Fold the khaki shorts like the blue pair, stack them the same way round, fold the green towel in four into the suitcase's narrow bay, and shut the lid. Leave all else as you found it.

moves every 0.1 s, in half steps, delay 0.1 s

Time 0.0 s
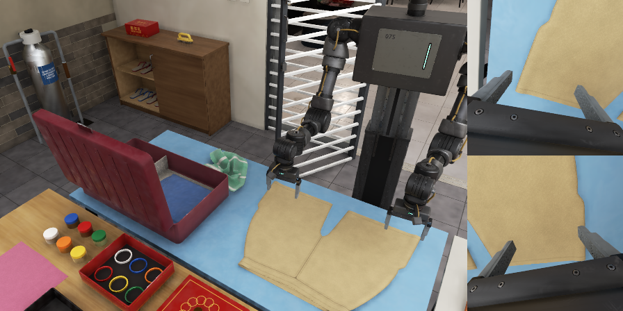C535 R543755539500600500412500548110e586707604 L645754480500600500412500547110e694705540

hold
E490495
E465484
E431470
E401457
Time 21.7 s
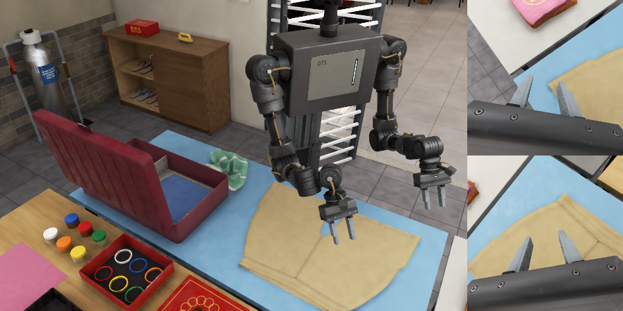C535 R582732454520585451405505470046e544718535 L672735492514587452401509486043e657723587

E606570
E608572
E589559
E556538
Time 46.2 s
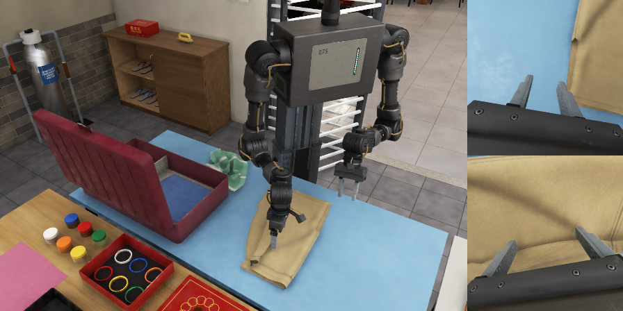C535 R534768493500600500460500408103e514715565 L602745519489593464418512556043e661713592

R504514499
R504516499
R504516499500502498500
R504514499
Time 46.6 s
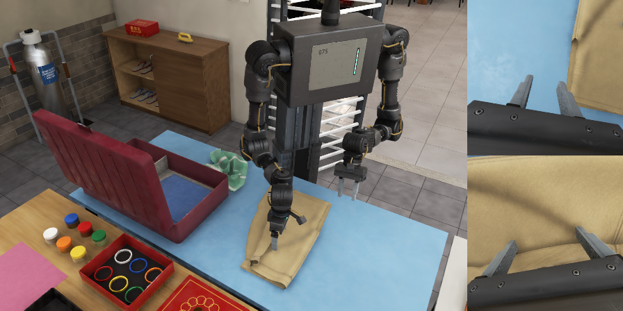C535 R535771492500600500460500408103e517715566 L602746519489593464418512556043e661713592

R504512501
R500508500
hold
hold
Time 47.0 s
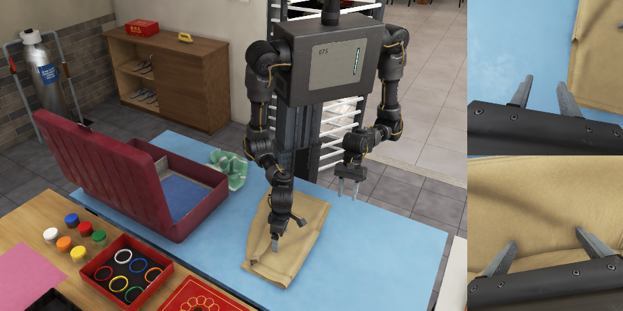C535 R536773492501600500460500409103e519715566 L602745519489593464418512556043e661713592

hold
hold
R493500503
R485500506500498502500
R474500510
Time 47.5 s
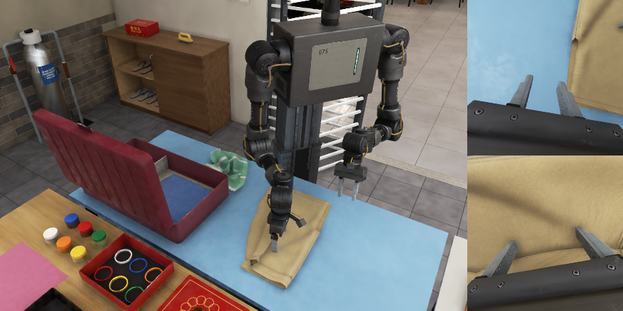C535 R534773493500600500460500408103e518715567 L602746519489593464418512556043e661713592

R468500513
R463500517
R463500517
R463498515
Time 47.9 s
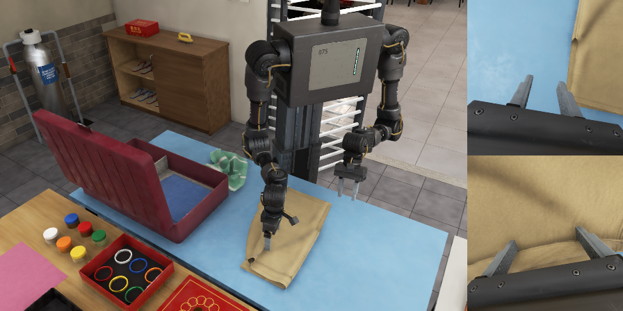C535 R526773496500600500460500408103e518714571 L602745519489593464418512556043e661713592

R461500514
R461500516
R461500514
R463500515
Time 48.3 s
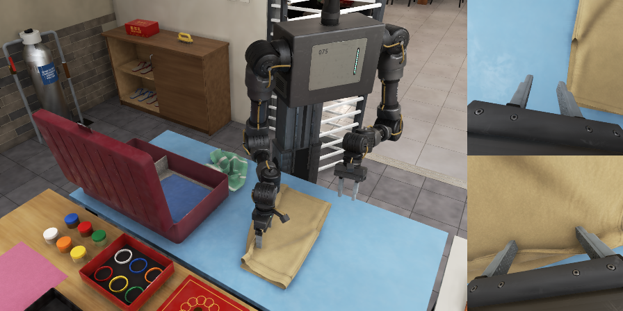C535 R519773499500600500460500408103e518714575 L602745519489593464418512556043e661713592

R463500515
R463500515
R465500515
R467500515
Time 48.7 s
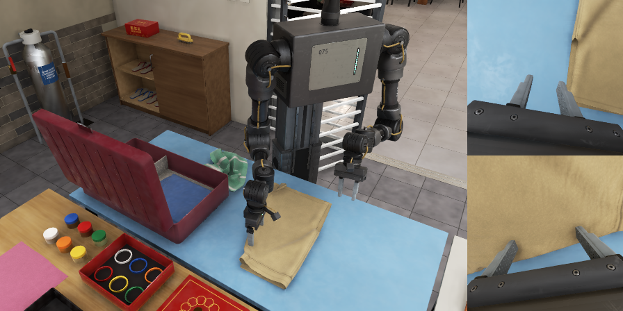C535 R512773502500600500460500408103e520714577 L602745519489593464418512556043e661713592

R469500515
R472500514
R474500514
R476496514
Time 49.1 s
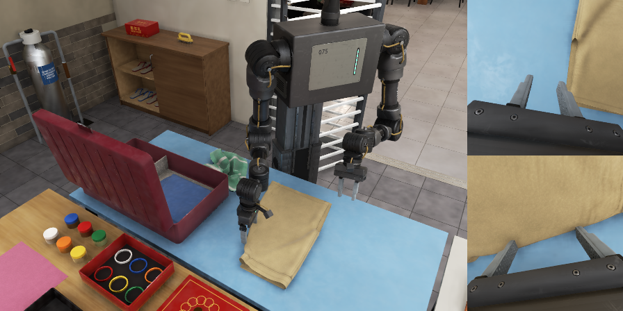C535 R506773505500600500460500408103e523714579 L602745519489593464418512556043e661713592

R479492517
R481482515
R485474516e482498513
R488468514
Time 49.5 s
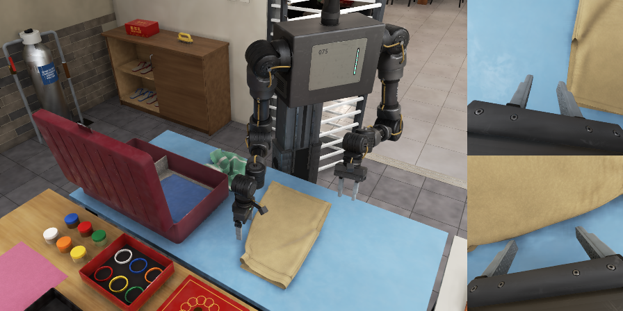C535 R502770508500600500460500408103e522713582 L602746519489593464418512556043e661713592

R490470513
R493476509
R495484507
hold
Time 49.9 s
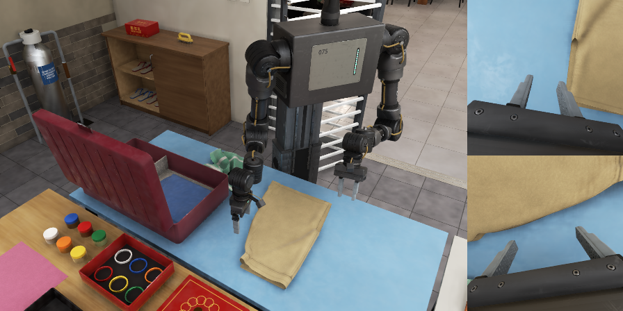C535 R500764510500600500460500408103e519713584 L602745519489593464418512556043e661714592

R500496502
hold
R500500500
hold
hold
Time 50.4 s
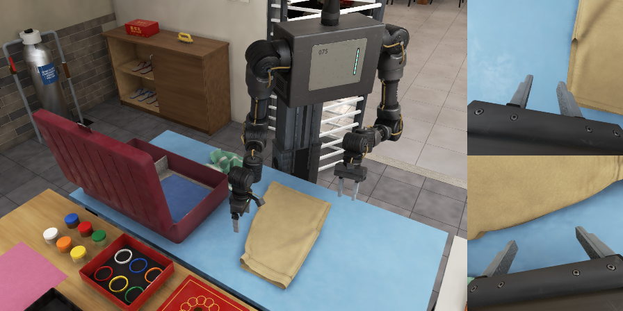C535 R500764510500600500460500408103e518713584 L602745519489593464418512556043e661714592

R502500498 L502500498500498500500
R503500496 B499500498
R503500494 L504500499 B499500496
R503500494 L502500498 B498500495
R505500495500498500500 L504500499 B498500494
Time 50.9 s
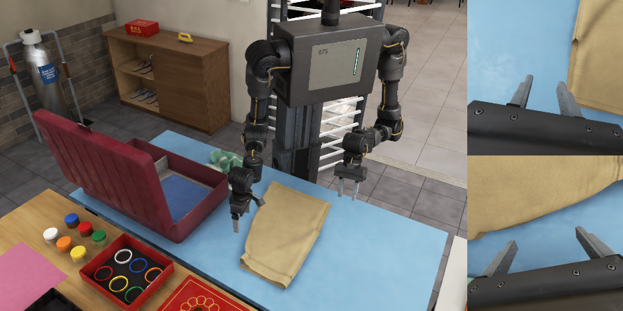C535 R500764510500600500460500409103e518713584 L602746519489593464418512556043e661714592

R507500491 L507500497500498500500 B497500492
R508498489500498500500 L508500497 B497500491
R510498485500496500500 L509500495500496500500 B497500490
R512500483 L511500495500496500500 B497500489
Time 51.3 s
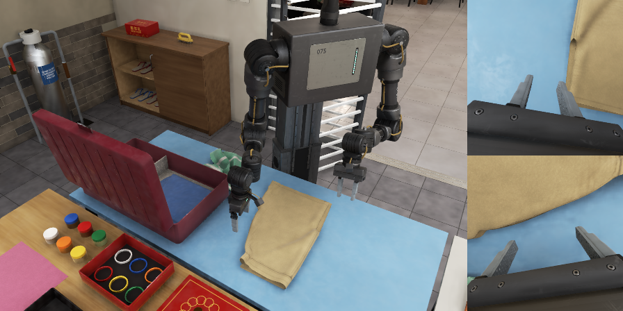C535 R499764511500600500459500409103e516713585 L601746519489593464419512557043e660714592

R514500482500496500500 L515500494500496500500 B496500487
R516500480500496500500 L517500496500496500500 B496500487
R518500478500494500500 L516498498500494500500 B496500486
R520500476500494500500 L518498496500494500500 B495500485
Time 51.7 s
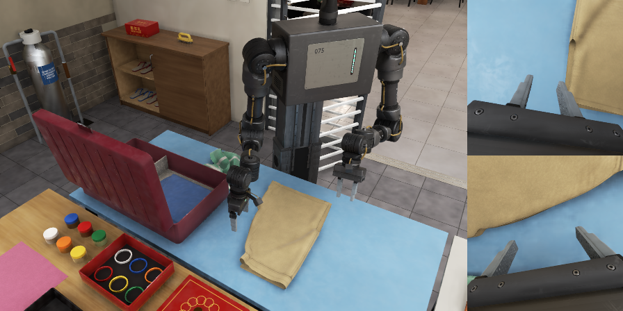C535 R499764512499600500458500409103e513713586 L600746519489593464419512557043e660714591

R520500474500494500500 L519500494500494500500 B494500483
R522500473500494500500 L519500493500494500500 B494500482
R524498471498494500500 L520500495498494500500 B495500482
R525498467498492498500 L524500495500494500500 B494500481
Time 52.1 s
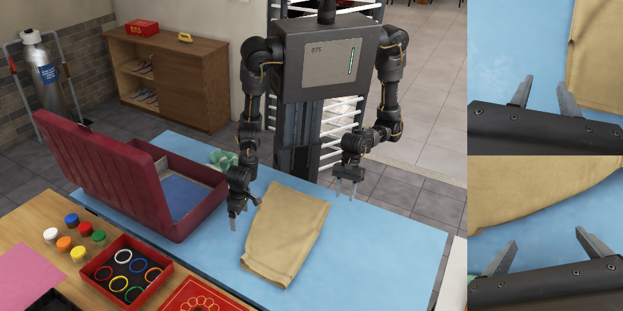C535 R498764513499600500458500409103e511714588 L599745519488593464419512558043e660713590

R527500467500492498500 L526500493500492500500 B494500480
R529500466500492500500 L526500492500492500500 B493500479
R528500466500492500500 L526500492500492500500 B493500479
R529500464500492500500 L526500494500492500500 B493500478
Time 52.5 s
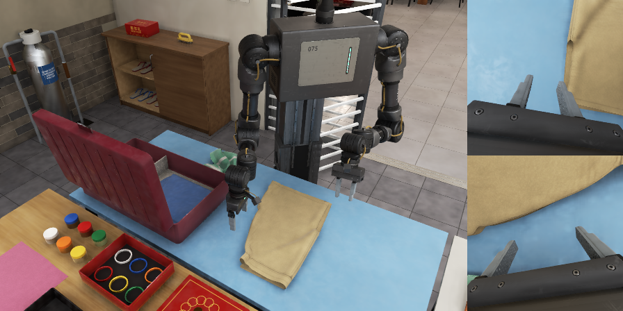C535 R497764513499600500458500409103e509715589 L599746518488593464420512558043e660713590

R531498461500492500500 L528500493500490500500 B493500477
R532500460500492500500 L530500493500490500500 B493500477
R533500458500490500500 L532500492500490500500 B492500476
R535500459500490500500 L532500493500490498500 B492500475
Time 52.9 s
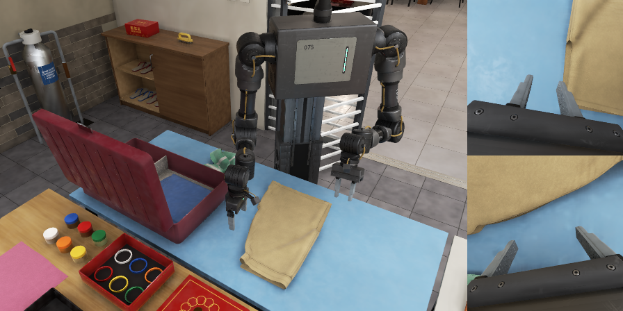C535 R497764513500600500457500410103e507715589 L598746519488593465420512558043e661713589

R532498461500490500500 L531500493500490498500 B492500475
R535498458500490498500 L531500492500490500500 B492500475
R536500455500490498500 L533500491500490500500 B492500475
R537500454498490500500 L533500493500490500500 B492500475
